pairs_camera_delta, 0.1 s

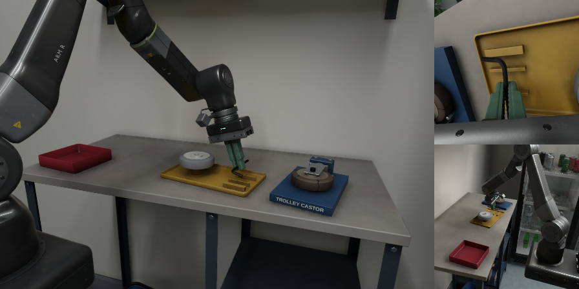R 58 54 805, 27 95 15, -80 13 59, 5. Base. Camera 324, 2 -96 -27

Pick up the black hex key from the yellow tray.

position x=+16 y=-11 z=-11 rotation rx=+8.0 ry=+8.7 rz=+2.6 grip=-5 | base forward=+0 left=+0 turn_left=+0.0
